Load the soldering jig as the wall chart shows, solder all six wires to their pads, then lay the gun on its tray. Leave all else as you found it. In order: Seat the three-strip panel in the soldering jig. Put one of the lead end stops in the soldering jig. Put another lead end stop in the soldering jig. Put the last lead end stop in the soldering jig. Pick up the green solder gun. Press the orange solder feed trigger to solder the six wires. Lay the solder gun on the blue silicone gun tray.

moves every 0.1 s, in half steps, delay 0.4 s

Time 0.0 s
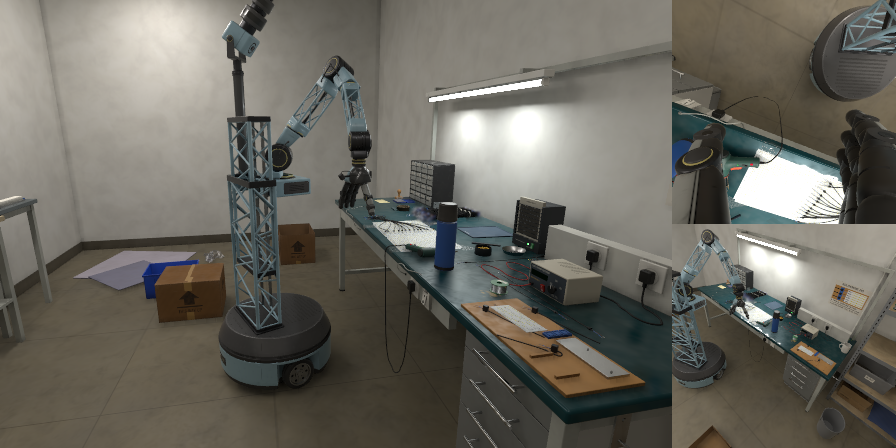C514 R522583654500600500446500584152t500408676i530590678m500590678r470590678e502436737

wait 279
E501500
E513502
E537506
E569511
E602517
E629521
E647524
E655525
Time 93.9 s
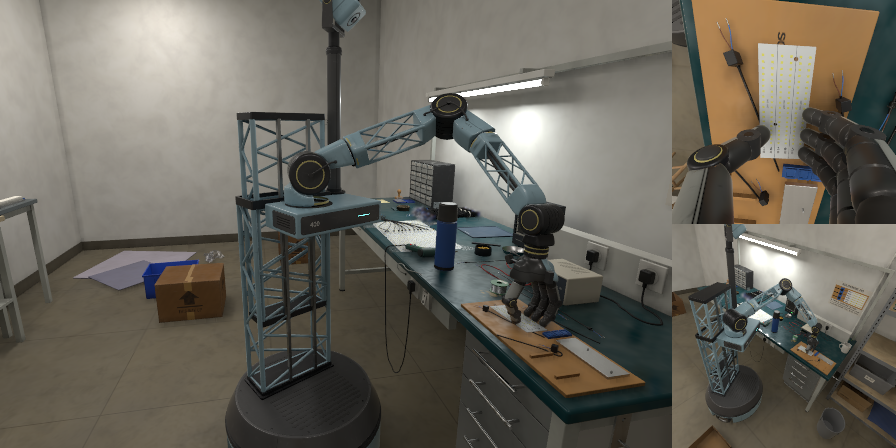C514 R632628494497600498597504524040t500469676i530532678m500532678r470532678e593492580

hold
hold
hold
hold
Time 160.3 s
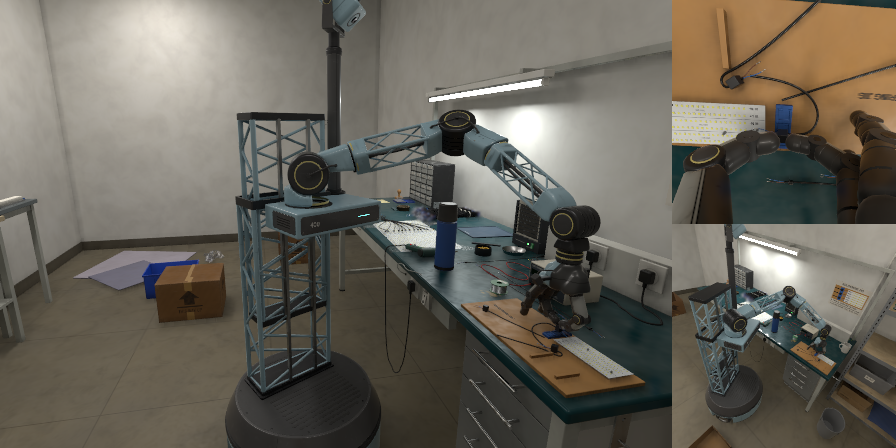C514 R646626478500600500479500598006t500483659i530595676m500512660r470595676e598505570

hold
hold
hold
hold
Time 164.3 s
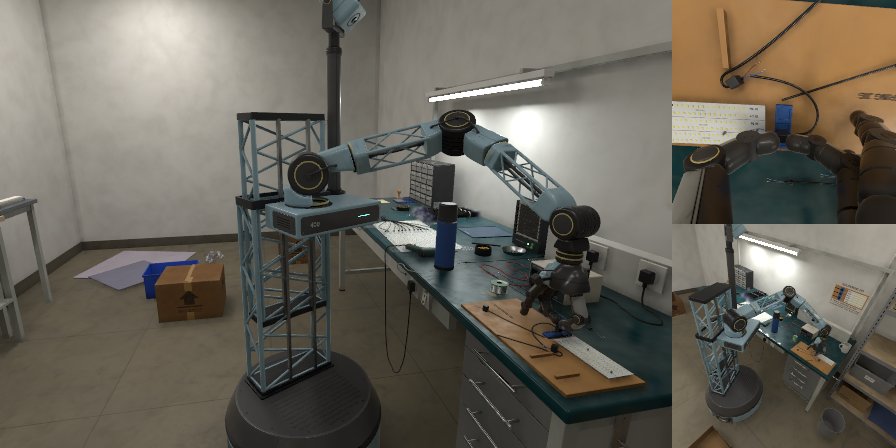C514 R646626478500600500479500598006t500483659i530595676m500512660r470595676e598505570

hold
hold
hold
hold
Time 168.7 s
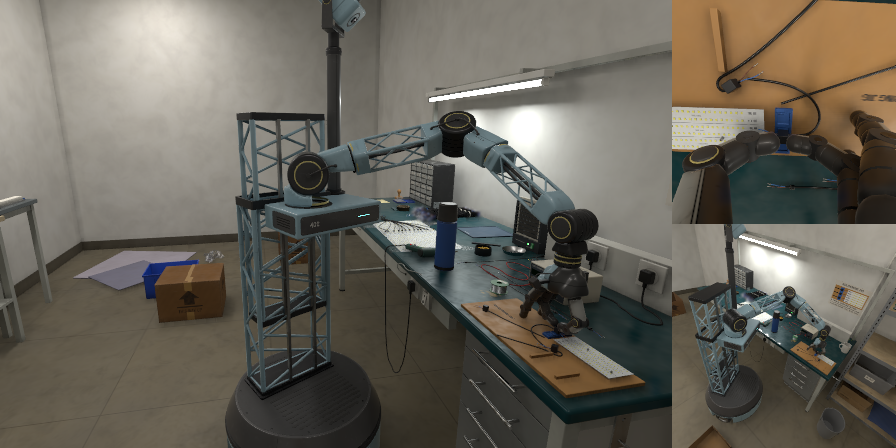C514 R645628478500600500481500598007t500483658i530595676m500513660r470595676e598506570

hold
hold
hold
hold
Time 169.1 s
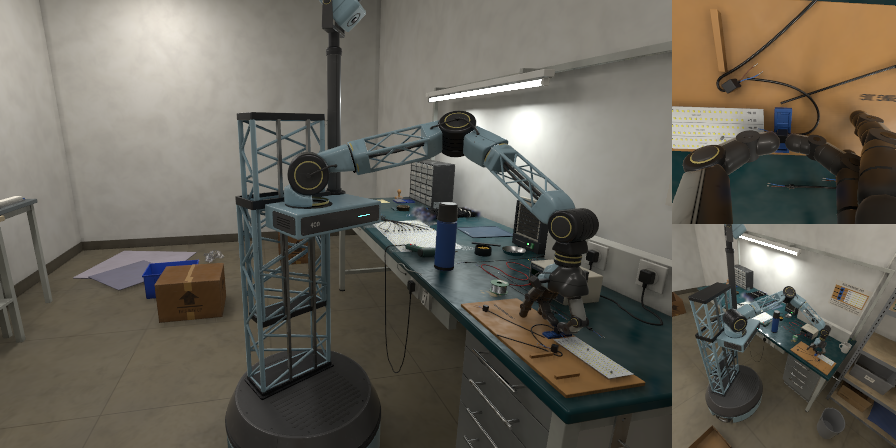C514 R645628478500600500481500598006t500482659i530595676m500512660r470595676e598505570

hold
hold
hold
hold
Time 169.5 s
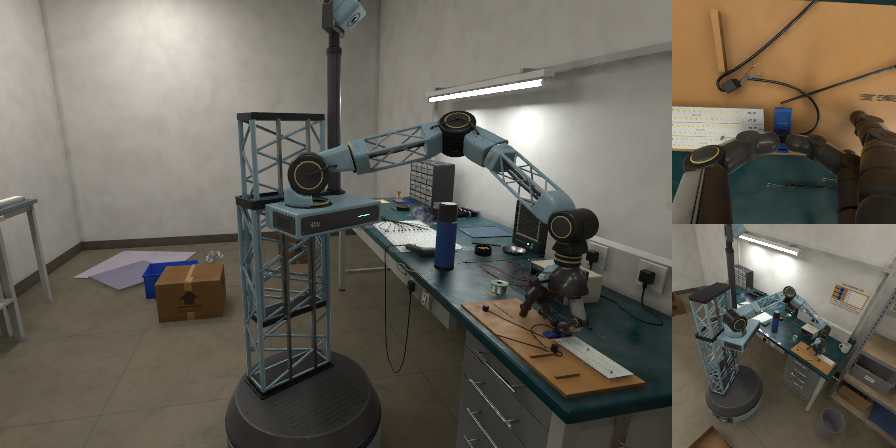C514 R645628478500600500481500598006t500482659i530595676m500512660r470595676e598505570

hold
hold
hold
Rt500507496m500489494
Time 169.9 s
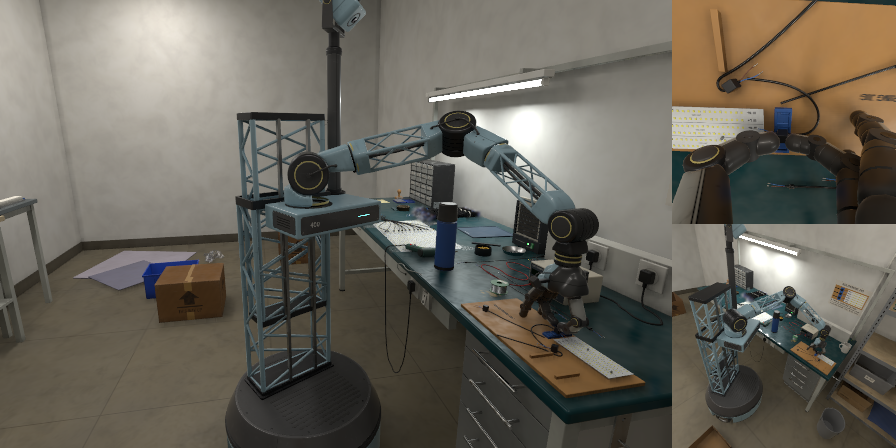C514 R645628478500600500481500598006t500482659i530595676m500512660r470595676e598505570

Rt500503499m500496498
Rt500499500m500501500
hold
Rt500498500
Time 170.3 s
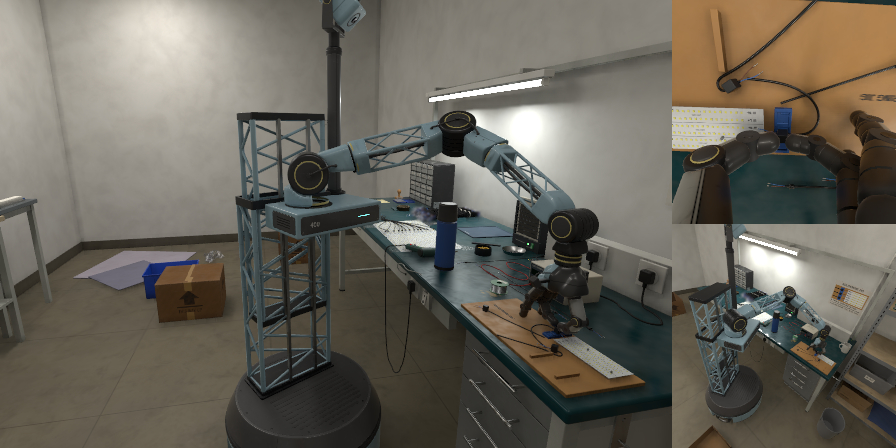C514 R645628478500600500481500598006t500482659i530595676m500512660r470595676e598505570

Rm500502500
Rt500496500m500504500
Rt500494500i500511494m500508500r500511494
Rt500494500i500517491m500509500r500520489
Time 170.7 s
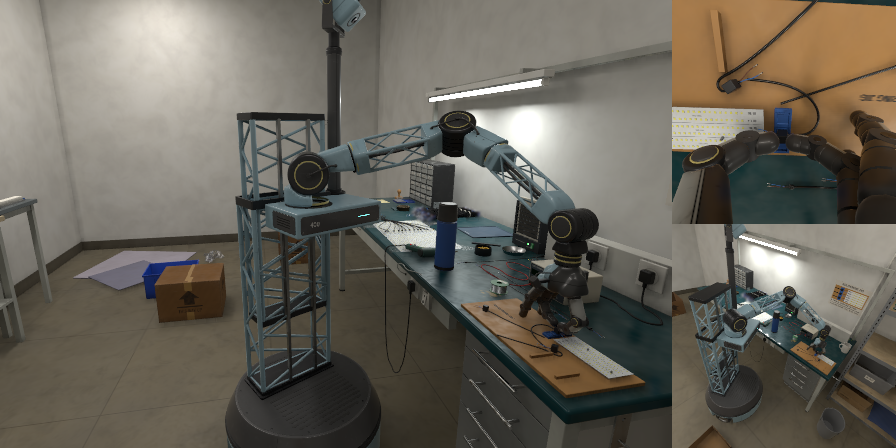C514 R645628478500600500481500598008t500482658i530595676m500513660r470595676e598505570

Ri500520488r500520488
Rt500499500i500516489m500503500r500514490
Ri500513490r500511491
Ri500509493r500508494
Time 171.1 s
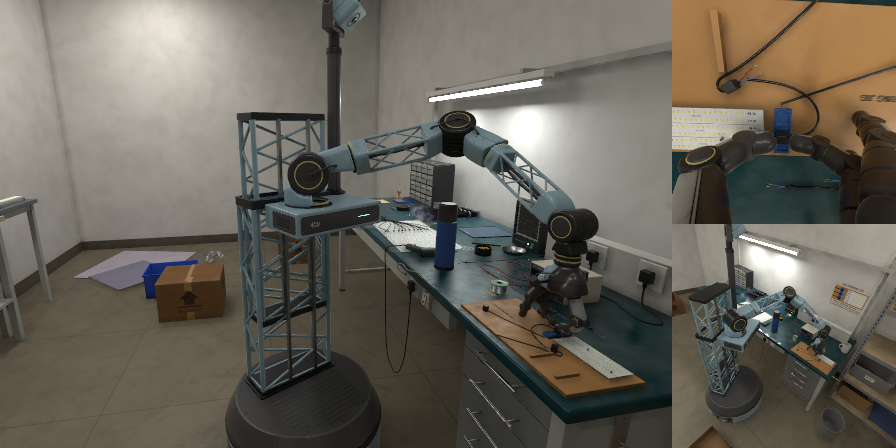C514 R645628478500600500481500598020t500476659i530603672m500519660r470605671e598505570

Ri500506495r500505497
R500496500r500503498
R500484500
R498470501500498500500i500501499
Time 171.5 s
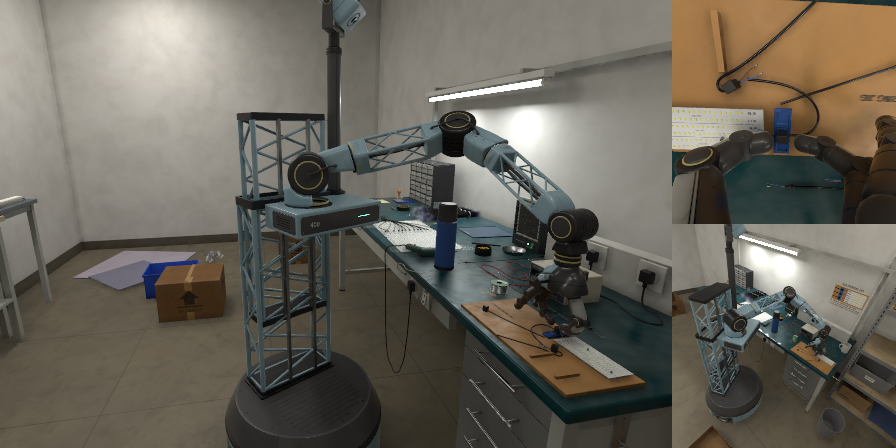C514 R645628478500600500481500598024t500475658i530621660m500522660r470621659e598505570

R493462506500484500500r500501498
R489462512500466500500
R482468518500450500500r500503497
R480472523500438500500r500503497
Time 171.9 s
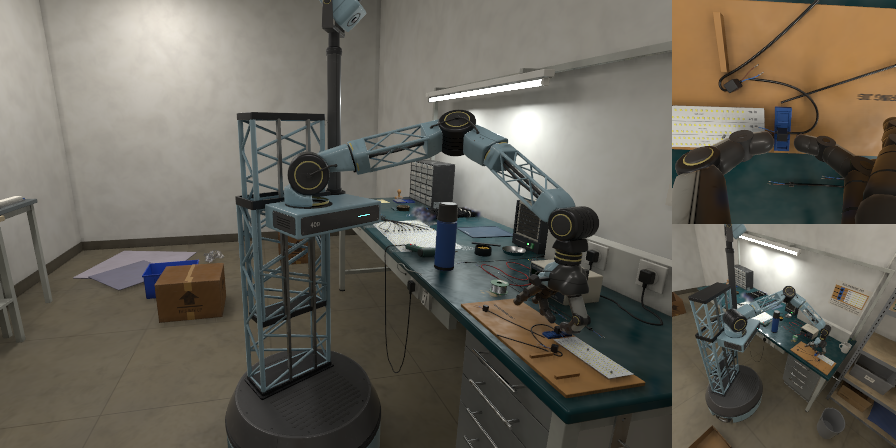C514 R645625478500600500481500598024t500475659i530624657m500522660r470623659e597503570

R474478524500428500500r500503497
R472484525500424500500r500503497
R472488525501422502500r500503497
R474490526501422502500r500503497
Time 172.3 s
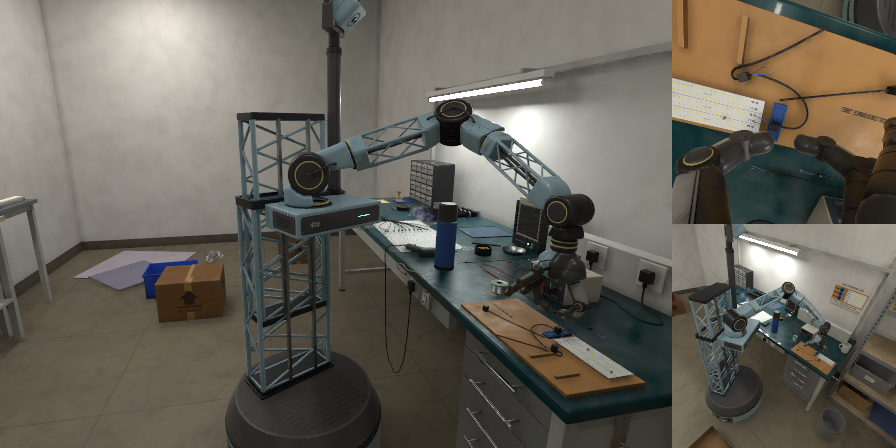C514 R642618482501600500448500586024t500475659i530625657m500522660r470621661e594494573

R476494524498424501500r500503497
R476496524500424500500r500503497
R478496523500422500500r500503497
R477496521500422500500
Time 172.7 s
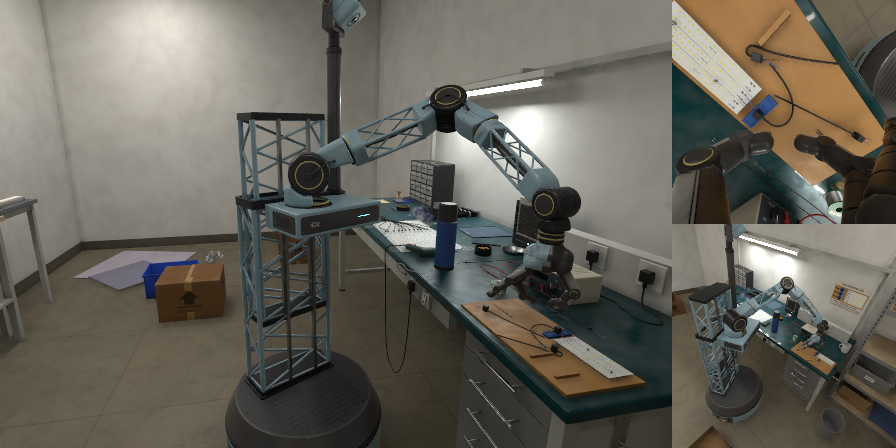C514 R636615487500600500410500543024t500475659i530625657m500522660r470619662e590483573

R476498524500422500500
R476498524500422500500
R476498524500422500500r500506495
R478498523500424500500
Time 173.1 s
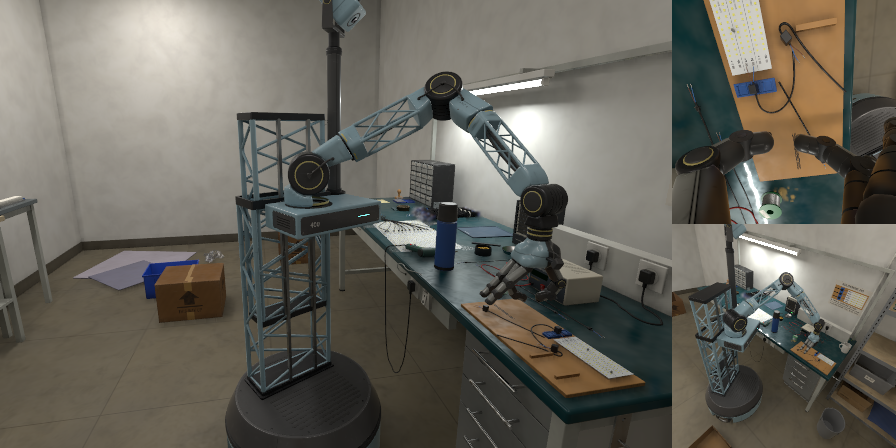C514 R631614492500600500401500486024t500475659i530625657m500522660r470616664e585474571

R478500523500424500500
R476500524500422500500r500505496
R474498524500422500500r500505496
R474498524500422500500r500505496
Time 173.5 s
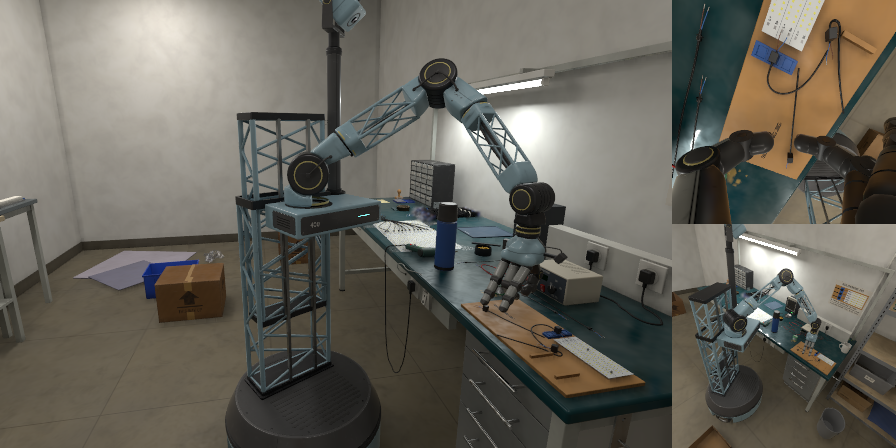C514 R626614498501600500425501434024t500475659i530625657m500522660r470617664e579465567

R472500527500422500500r500504496
R472500527500424500500
R471500529501428502500
R472500527501436502500e480478487
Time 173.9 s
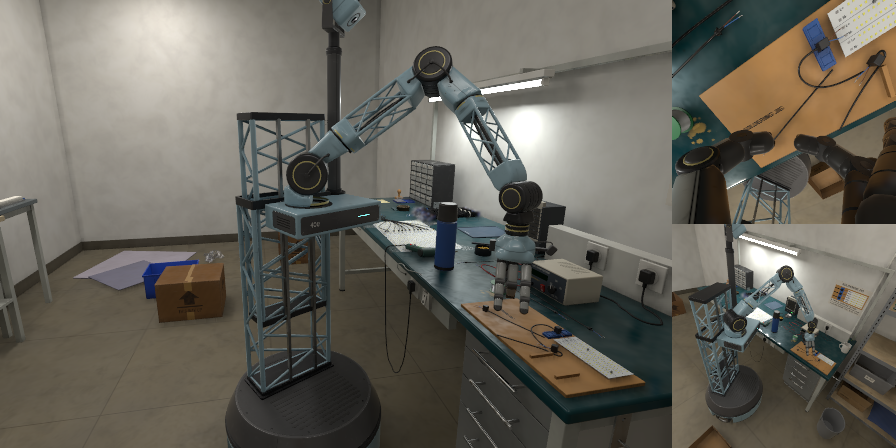C514 R621614503501600500475500403024t500475659i530625657m500522660r470622660e573457562

R476502524500446500500e483482491
R477506521500456500500
R484512515500470500500
R492516509500482500500
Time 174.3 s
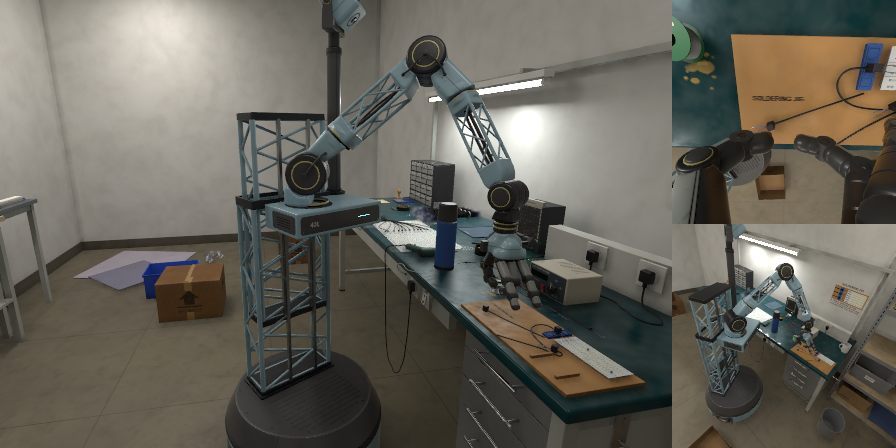C514 R615614509500600500528500404024t500475659i530625657m500522660r470624657e568452558

R497510503
R498504501500498500500
R498500501
hold
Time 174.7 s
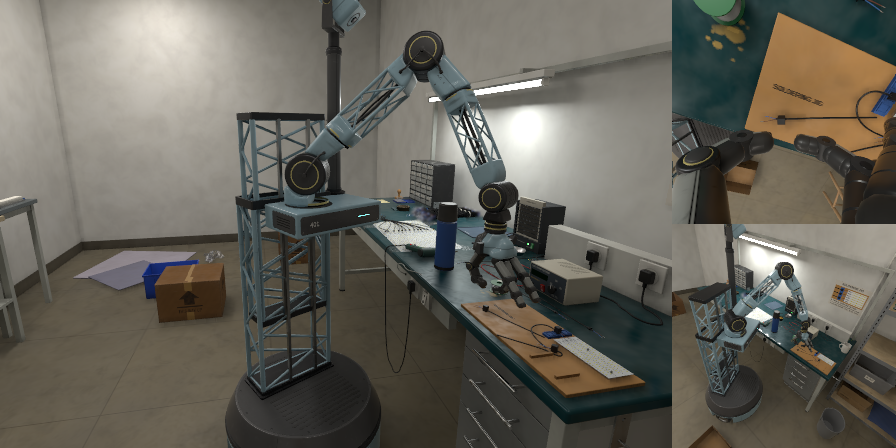C514 R612617512500600500551500414024t500475659i530625657m500522660r470624657e566450555

hold
hold
hold
hold
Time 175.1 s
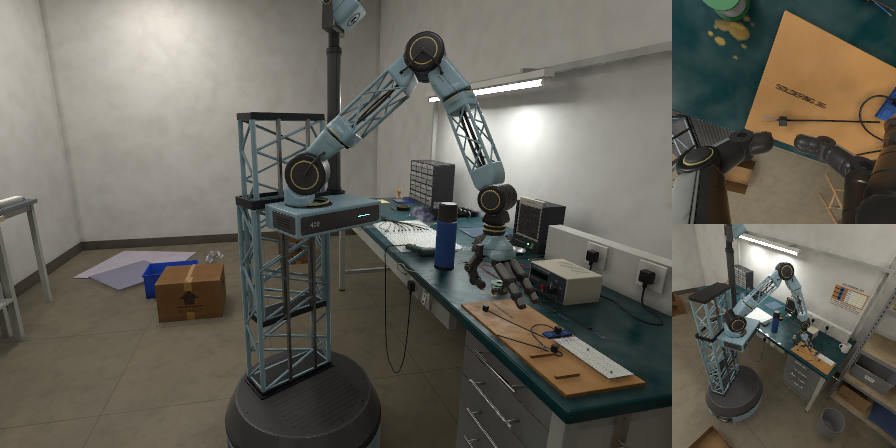C514 R612617513500600500552500415024t500475659i530625657m500522660r470624657e566450555

hold
hold
hold
hold
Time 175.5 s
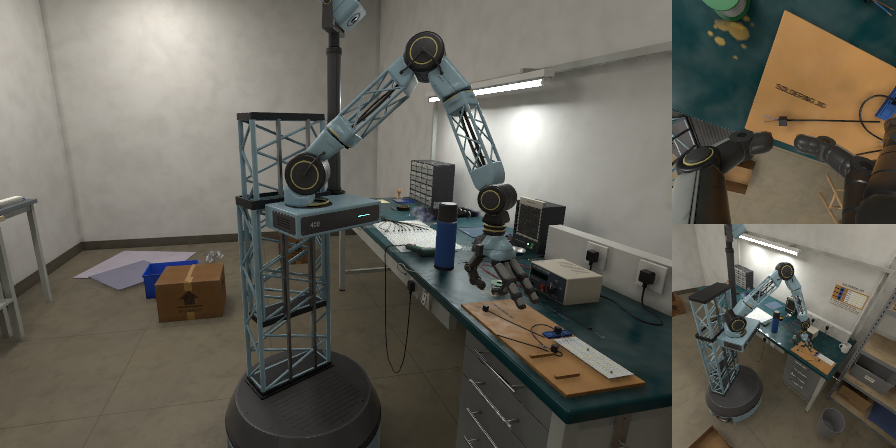C514 R612617512500600500552500415024t500475659i530625657m500522660r470624657e566450555

hold
hold
hold
hold
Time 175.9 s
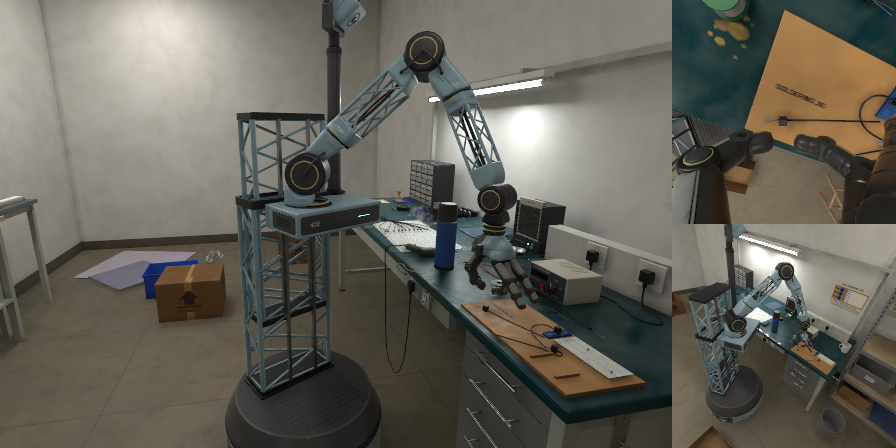C514 R612617512500600500552500415024t500475659i530625657m500522660r470624657e566450555

hold
hold
hold
hold
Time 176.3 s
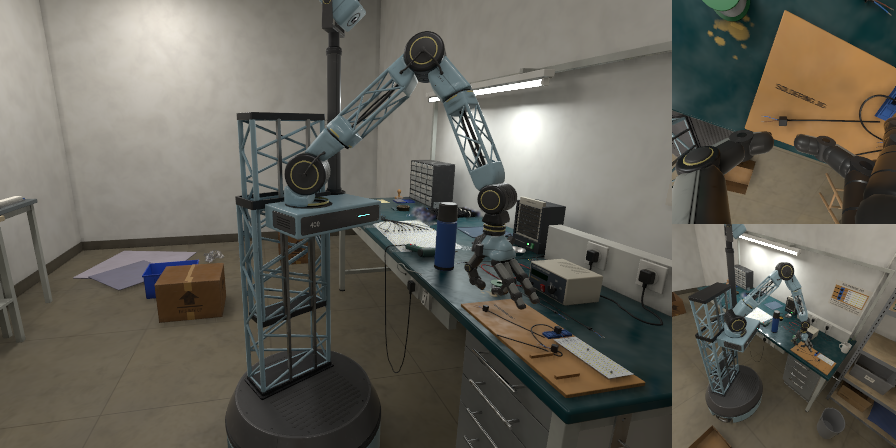C514 R612617512500600500552500415024t500475659i530625657m500522660r470624657e566450555

hold
hold
hold
hold
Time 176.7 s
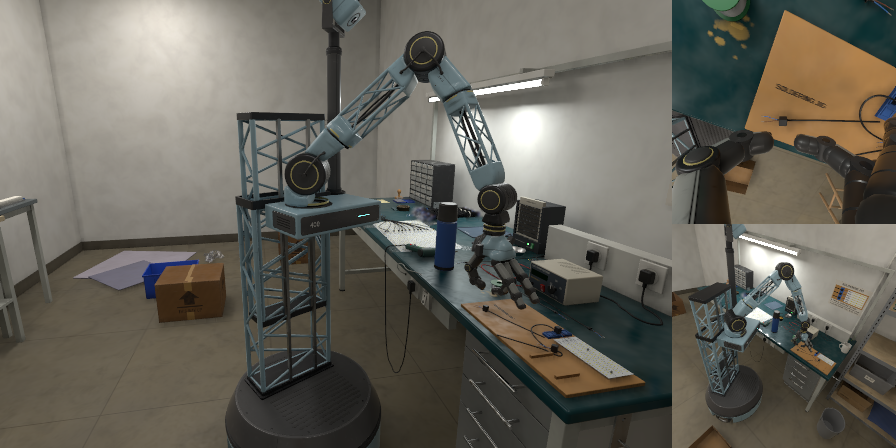C514 R612617512500600500552500415024t500475659i530625657m500522660r470624657e566450555

hold
hold
hold
hold
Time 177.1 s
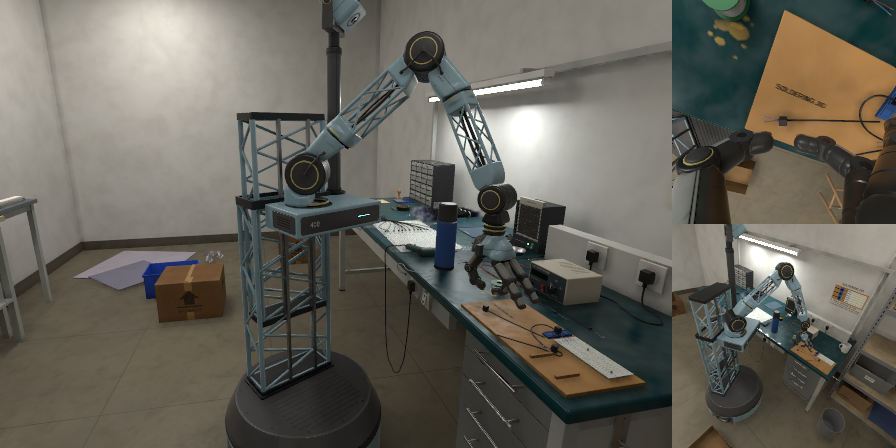C514 R612617512500600500552500415024t500475659i530625657m500522660r470624657e566450555

hold
hold
hold
hold
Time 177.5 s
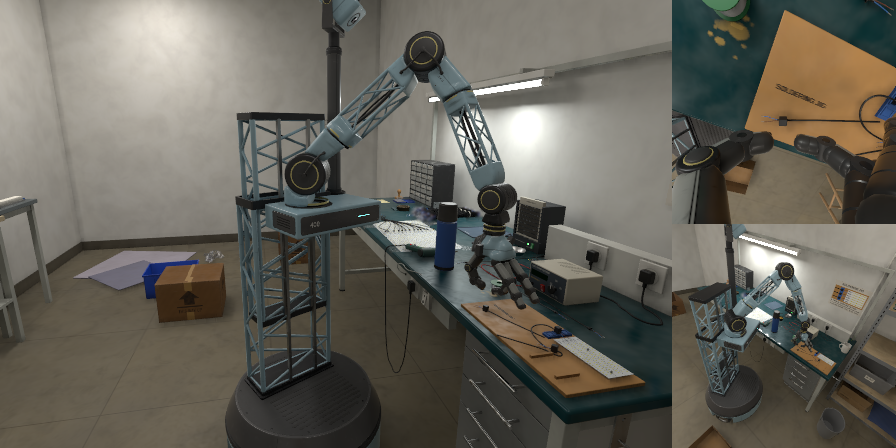C514 R612617512500600500552500415024t500475659i530625657m500522660r470624657e566450555

hold
hold
hold
hold
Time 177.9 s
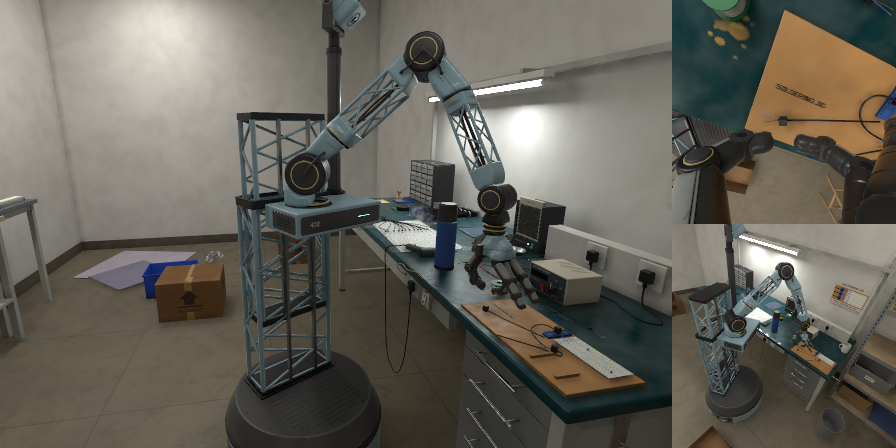C514 R612617512500600500552500415024t500475659i530625657m500522660r470624657e566450555

hold
hold
hold
hold
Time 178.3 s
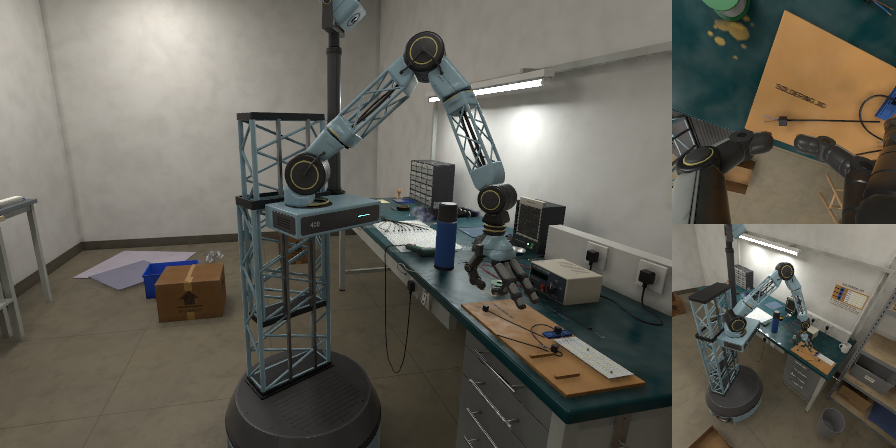C514 R612617512500600500552500415024t500475659i530625657m500522660r470624657e566450555

hold
hold
hold
hold
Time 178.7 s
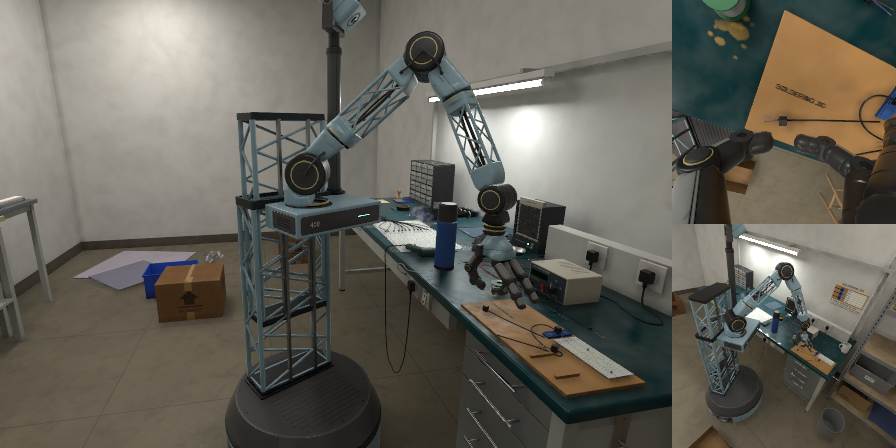C514 R612617512500600500552500415024t500475659i530625657m500522660r470624657e566450555

hold
hold
hold
hold
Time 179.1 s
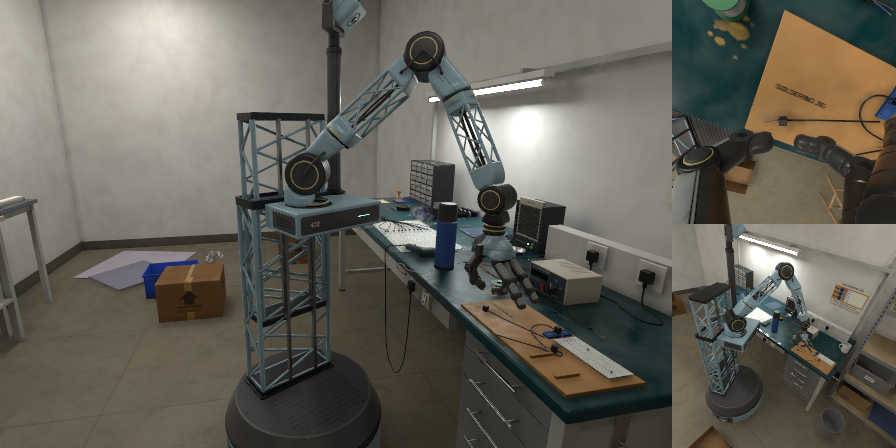C514 R612617512500600500552500415024t500475659i530625657m500522660r470624657e566450555

hold
hold
hold
hold
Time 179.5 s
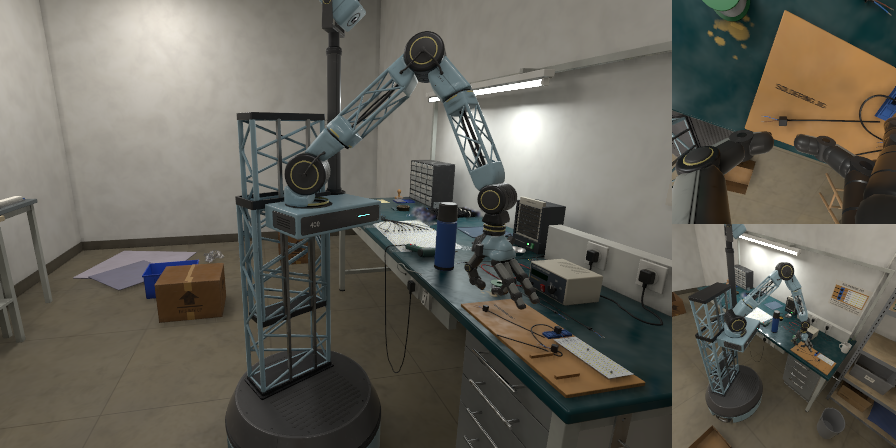C514 R612617512500600500552500415024t500475659i530625657m500522660r470624657e566450555

hold
hold
hold
hold
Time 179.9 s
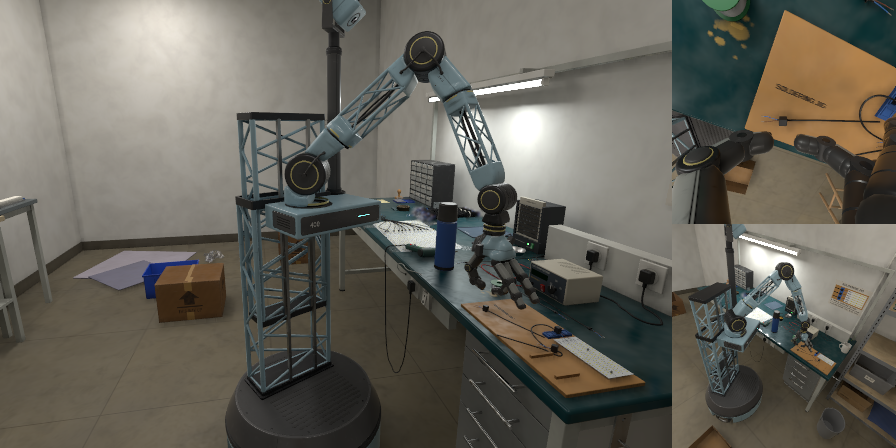C514 R612617512500600500552500415024t500475659i530625657m500522660r470624657e566450555

hold
R499514498
R499530498501498502500
R500546500
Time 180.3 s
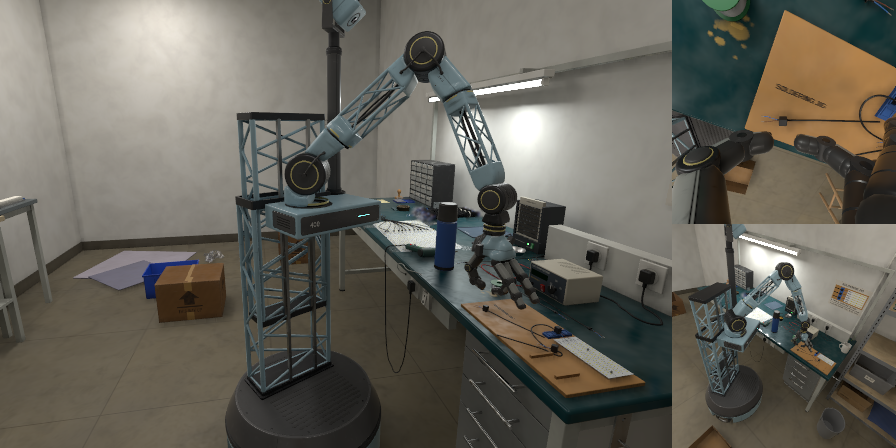C514 R612617512500600500552500415024t500475659i530625657m500522660r470624657e566450555

R502548501502498499500
R500542500
R499530498
R498516501
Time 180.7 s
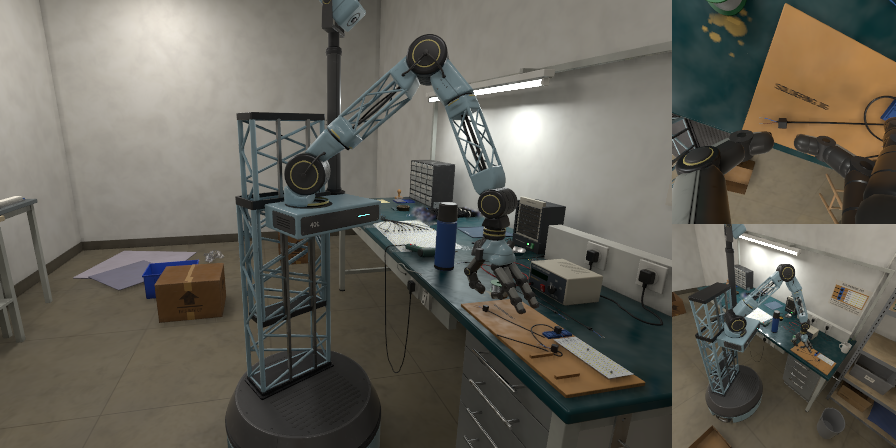C514 R612623512499600500553500415024t500475659i530625657m500522660r470624657e570454553

hold
hold
hold
hold
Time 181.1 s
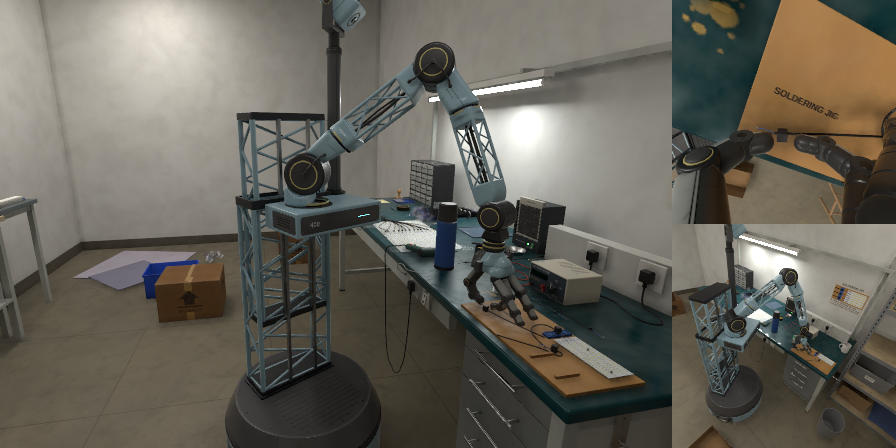C514 R612630512500600501553501415024t500475659i530625657m500522660r470624657e573459550

hold
hold
hold
hold
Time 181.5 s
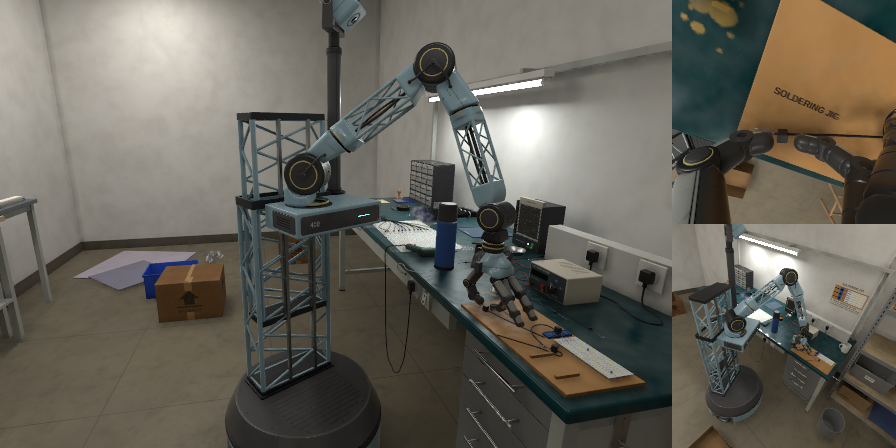C514 R612630512500600501553501415024t500475659i530625657m500522660r470624657e573458549

Rt500504500m500496500
Rt500505500m500495500
Rm500495500
Rt500504499m500495499
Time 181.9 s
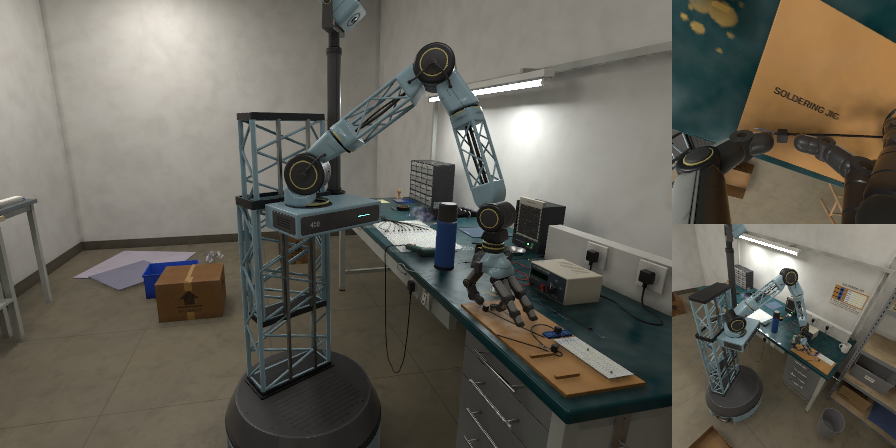C514 R612630512500600501553501415024t500475659i530625657m500522660r470624657e573458549

Rt500504500m500495500
Rm500496500
Rt500504499
Rt500501498i500499501m500497498r500499501
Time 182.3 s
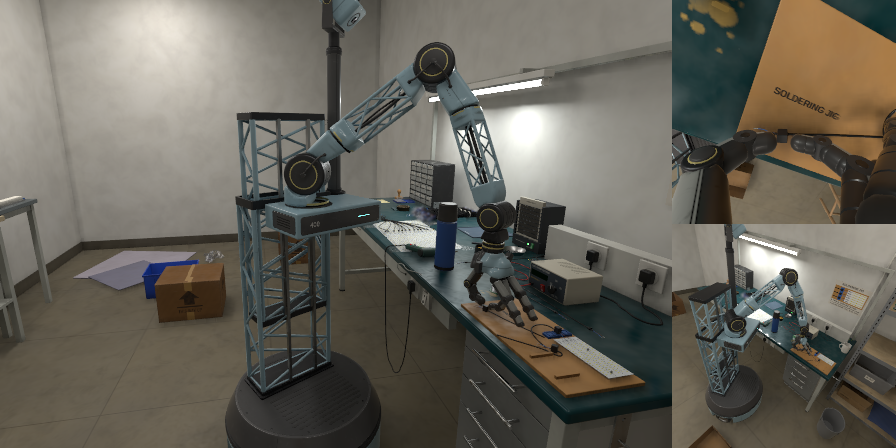C514 R612630512500600501553501415014t500480658i530625657m500517660r470624657e573458549

Rt500501498i500495504m500496498r500495505
Rt500502498i500493506m500495497r500493506
Rt500503499i500492506m500495498r500493506
Ri500492506m500494498r500493505
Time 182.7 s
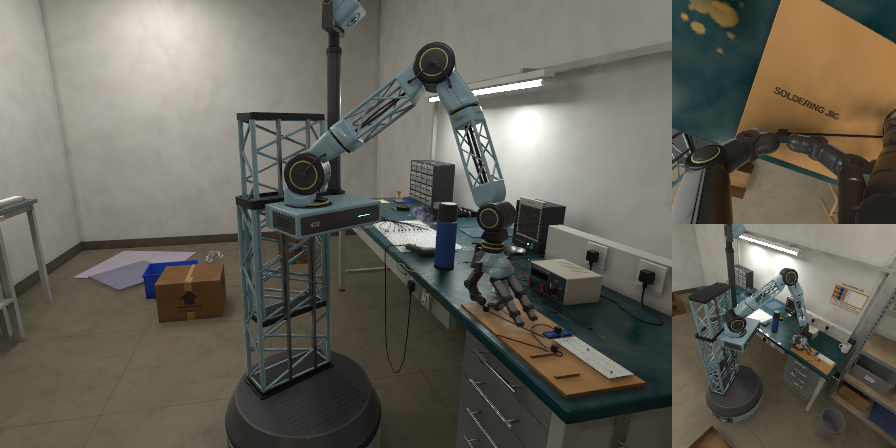C514 R612630512500600501553501415007t500483658i530624657m500513660r470624657e573458549

Rt500504498i500492506m500494497r500492506
Rt500505498i500492505m500493497r500492506
Ri500492505m500494497r500492505
Rt500504498i500492505m500495498r500492505
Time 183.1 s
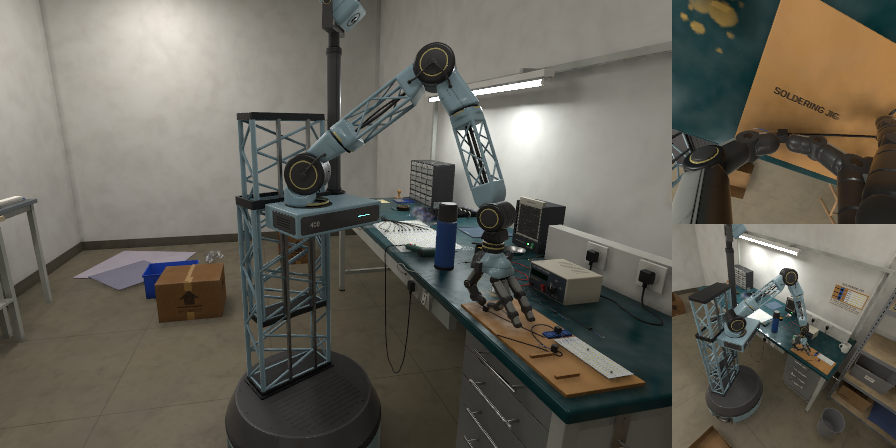C514 R612630512500600501553501415007t500482658i530615664m500512660r470615665e573458549

Ri500493504
Rt500503498i500494504m500496498r500496502
Ri500498501r500498501
Rt500502499i500502499m500497499r500500499
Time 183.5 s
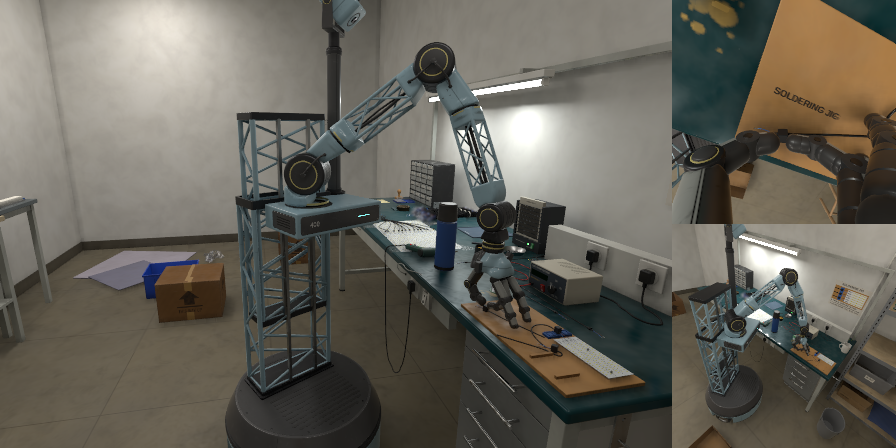C514 R612630512500600501553501415007t500483658i530606670m500512660r470607671e573458549

Ri500504498r500503498
Ri500505497r500504497
Ri500505497r500505497
Rr500504498
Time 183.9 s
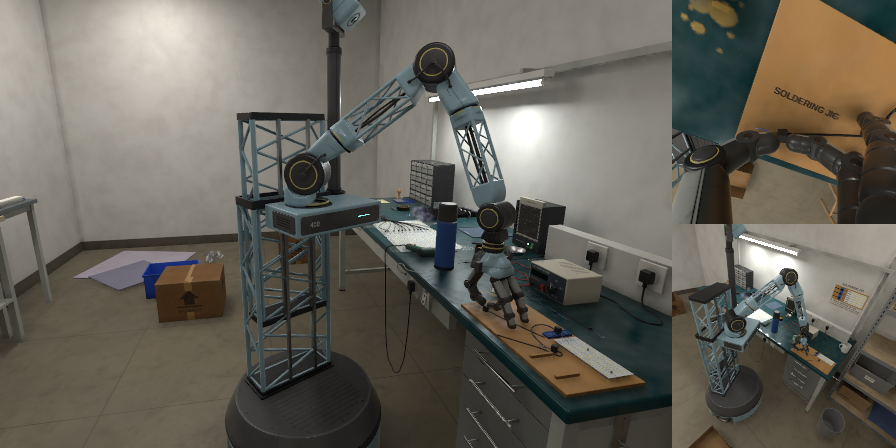C514 R612630512500600501553501415007t500483658i530602673m500512660r470603672e573458549

Ri500503498r500504498
Ri500503498
Rr500502499
hold
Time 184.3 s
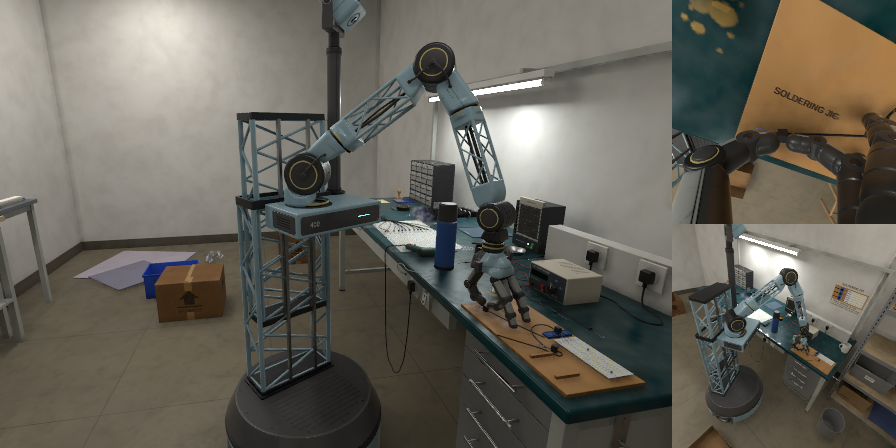C514 R612630512500600501553501415007t500483658i530608669m500512660r470608669e573458549

R500494500t500504498i500502499m500495498r500502499
R500480500t500507496i500499501m500491495r500498501
R504466501500506500500t500509495i500494504m500486492r500496502
R509456502500520500500i500492505r500494504
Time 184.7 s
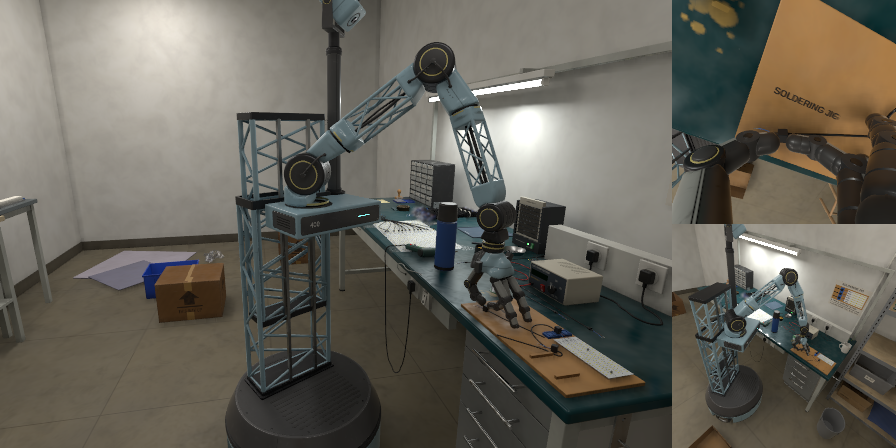C514 R612630512500600501553501415007t500483658i530610668m500512660r470611668e573458549

R520456505500538500500t500510495i500492505m500485492r500492505
R529464506501554502500i500493504r500492505
R535478506501566502500i500494503
R541488505498574501500
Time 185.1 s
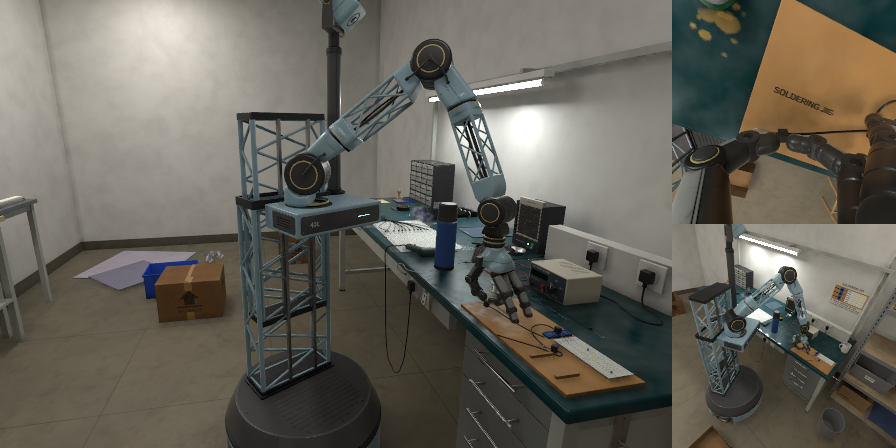C514 R613623512500600501547501412006t500483658i530606670m500512660r470608669e570455553

R540492503498576501500i500496502m500485491r500497501
R540496501500578500500i500496502
R537500498500578500500
R536500494500578500500r500496501
